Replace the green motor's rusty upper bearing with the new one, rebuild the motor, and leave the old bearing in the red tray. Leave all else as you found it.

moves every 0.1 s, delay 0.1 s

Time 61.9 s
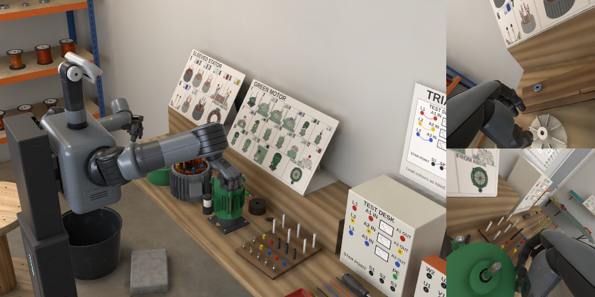C529 R504779673500600500589500455000t516538607i524548606m506544567r487540559e488692601 L398795808500600500479500402037t517480623i526427625m506427625r487460567e315763739

R506501498500447501500r500501499e491498452 L503499499
R506502499501447500500i499490493m500501498r500501499e488501450
R506502500501447500500t505518491i499489493r500501499e486503453
R506502501501463500500t504517492i499490494m500501498r500501498 L501500500
R506502501501484500500i499491494m500501498r500501498
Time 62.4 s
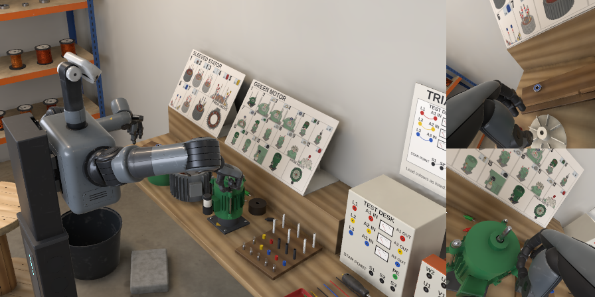C529 R504779673500600500588500547000t515538607i524547607m506545563r487542557e482691579 L399794807500600500479500402037t517480623i526427625m506427625r487460567e316762739

Rt505518490i499489491m500501499r500501499
Rt505520490i499489491m500500501
R502501501500500500500t506520490
hold
Ri499488491
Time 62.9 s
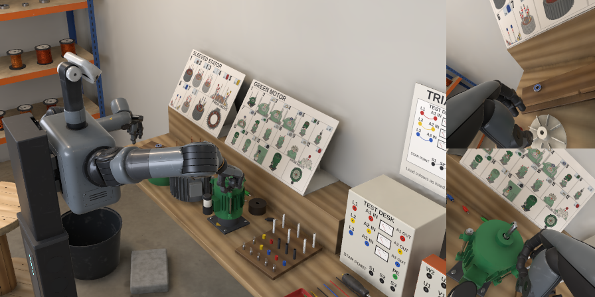C529 R503779673500600500584500554000t514540607i524546607m506545563r486543556e482692577 L399795807500600500479500402037t517480623i526427625m506427625r487460567e316762739

hold
Rr500500501
Ri499489490
R502500501
R501498500
